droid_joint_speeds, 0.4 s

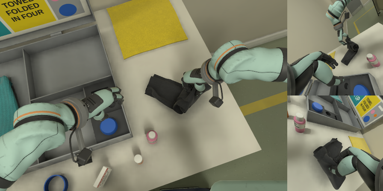R joints 117 47 -78 101 116 -82 52, 520 9 72, -17 -21 -96, 58 77 -27, 4, tips 14 33 103, 17 49 105, 4 49 104. L joints 99 115 -59 134 129 -55 19, 454 241 163, 11 -10 -99, -73 67 -15, 35, tips 12 -15 104, 18 -63 106, 3 -63 105. Torso joints 96. Base. Camera 283 148 666, 37 2 -93, -6 -100 -5

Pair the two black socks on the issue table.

[0.05, -0.12, -0.03, -0.18, 0.16, -0.13, -0.10, 1.00, 0.000, 0.000, 0.000, 0.000, 0.000, 0.000, 0.000, 0.000, 0.000, 0.00, 0.00, 0.00, 0.00, 0.00, 0.00, -0.01, 0.57, 0.000, 0.000, 0.000, 0.000, 0.000, 0.000, 0.000, 0.000, 0.000, 0.000, 0.000, 0.000, 0.000]
